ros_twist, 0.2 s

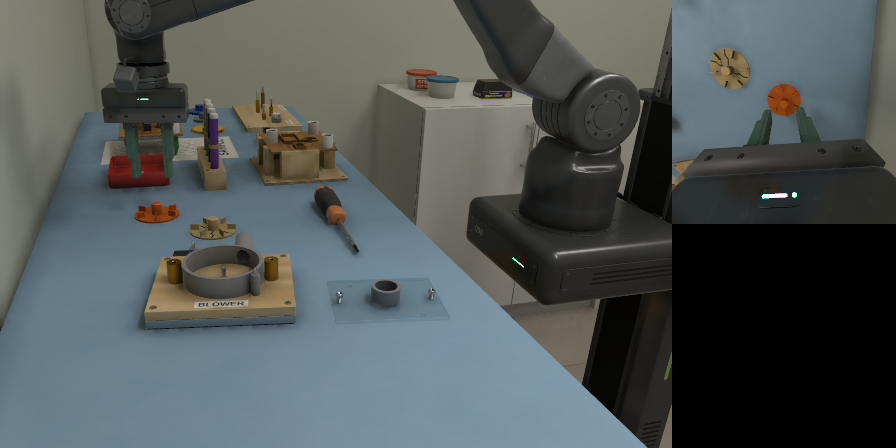R 704 -102 895, 0 0 -100, 99 -14 0, 35. Base. Camera 682 799 1172, -26 -89 -38, -96 27 3

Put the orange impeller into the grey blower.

twist: {linear: {x: -0.002, y: -0.010, z: -0.069}, angular: {x: 0.00, y: 0.00, z: 0.00}}
gripper: {position: 0.035}
cmd_vel: {linear: {x: 0.000, y: 0.000}, angular: {z: 0.00}}
